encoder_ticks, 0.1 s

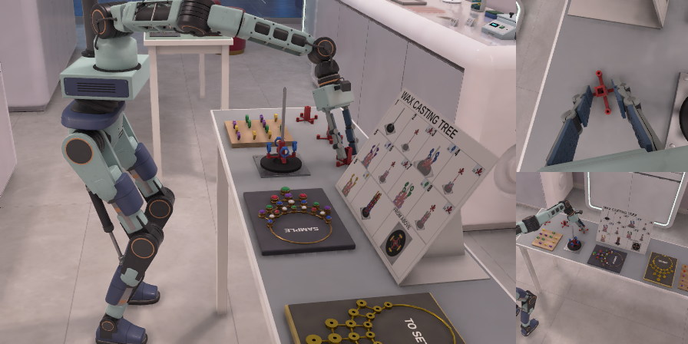R joints 42 77 59 55 -88 60 68, 740 -310 42, 30 -36 -88, -78 -63 0, 37. Torso joints 387. Base. Camera 516 -1766 658, -1 90 -43, 100 3 3
2521,2928,2723,2678,1046,2732,2820,37,387,0,0,2048

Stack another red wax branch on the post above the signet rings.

2520,2929,2722,2676,1046,2732,2819,12,387,0,0,2048
